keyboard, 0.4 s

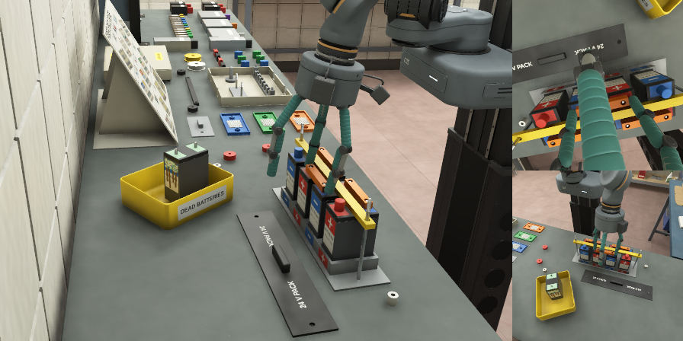R 98 440 880, -17 99 -4, -70 -9 71, 99. Camera 561, 2 45 90, 100 -4 0

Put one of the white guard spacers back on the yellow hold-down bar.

> f1 z11
